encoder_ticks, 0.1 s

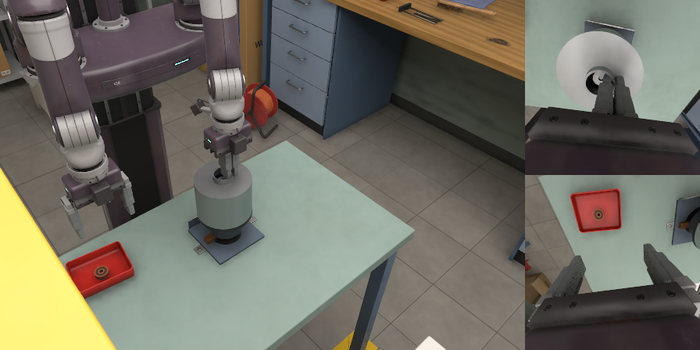R joints 13 23 41 104 1 12 -13, 359 -257 212, -1 1 -100, 1 100 1, 94. L joints -26 28 42 89 0 21 26, 390 29 205, 0 0 -100, 0 100 0, 7. Torso joints 885. Base. Camera 1041 -425 886, -57 49 -66, 64 77 2
2196,2308,2515,3237,2059,2188,1899,94,1754,2372,2522,3061,2054,2284,2339,7,885,0,0,2048

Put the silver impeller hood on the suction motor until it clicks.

2195,2310,2512,3233,2058,2193,1900,94,1754,2392,2527,3049,2053,2273,2340,0,884,0,0,2048
